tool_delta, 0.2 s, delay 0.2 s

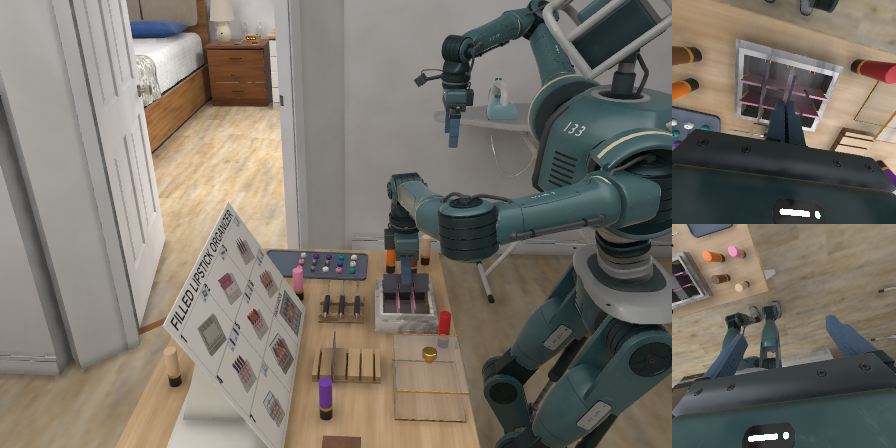R 284 431 1369, 0 100 0, 9 0 100, 110. L 144 648 1044, 4 100 0, -6 0 -100, 2. Base. Camera 736, -1 44 90, 100 1 0

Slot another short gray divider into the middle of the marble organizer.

R500500500 L499500509500502500498 B500500500
